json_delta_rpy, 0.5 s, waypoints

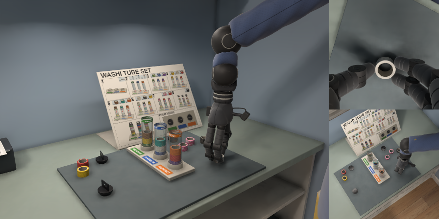R 737 -251 36, 0 0 -100, -50 87 0, 28, tips 0 -27 176, 15 25 178, -15 24 178. Base. Camera 80 304 442, 84 -45 -29, -47 -88 1

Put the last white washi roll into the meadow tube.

{"arm": {"position": {"x": 7.9, "y": 8.6, "z": 10.8}, "rotation": {"roll": 0.0, "pitch": -0.1, "yaw": 0.0}, "grip": 0.06, "thumb": {"thumb_x": 0.0, "thumb_y": 8.9, "thumb_z": -2.8}, "index": {"index_x": 0.0, "index_y": -6.1, "index_z": -1.8}, "middle": {"middle_x": 0.0, "middle_y": -6.7, "middle_z": -1.9}}}
